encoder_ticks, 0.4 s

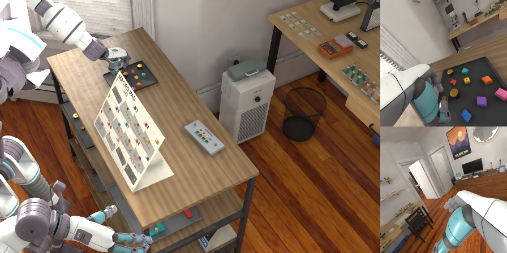R joints 49 71 -13 123 -114 61 -91, 653 -322 511, 41 70 -58, 88 -48 4, 119, tips 21 -14 152, 30 130 154, 6 130 155. L joints 95 129 -130 125 11 -54 108, 146 731 16, 3 7 -100, -32 -95 -8, 13, tips 24 -35 134, 26 -81 136, 9 -54 93. Torso joints 552. Base. Camera 990 -926 1702, -18 63 -75, 95 30 2
2600,2852,1900,3447,754,2744,1009,119,21,-14,152,30,130,154,6,130,155,3132,3512,568,3467,2178,1436,3280,13,24,-35,134,26,-81,136,9,-54,93,552,0,0,2048

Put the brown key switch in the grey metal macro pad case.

2598,2851,1899,3447,752,2743,1009,119,21,-14,152,30,130,154,6,130,155,3078,3540,595,3471,2144,1555,3212,13,24,-35,134,26,-81,135,9,-54,92,553,0,0,2048
